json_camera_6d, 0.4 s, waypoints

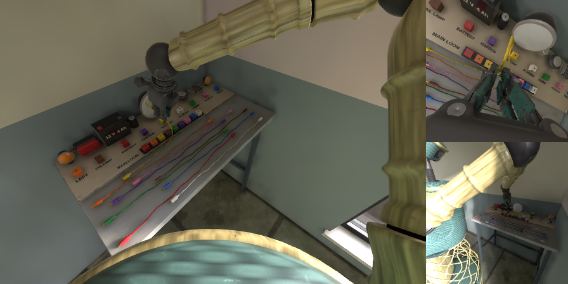R -185 -108 645, -26 40 88, 48 -73 48, 11. Base. Camera 567, 0 -68 -73
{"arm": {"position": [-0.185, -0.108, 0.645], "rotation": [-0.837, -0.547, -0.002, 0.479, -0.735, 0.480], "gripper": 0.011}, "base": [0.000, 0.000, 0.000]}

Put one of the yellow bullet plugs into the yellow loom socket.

{"arm": {"position": [-0.204, -0.067, 0.677], "rotation": [-0.660, -0.750, -0.042, 0.632, -0.584, 0.509], "gripper": 0.000}, "base": [0.000, 0.000, 0.000]}
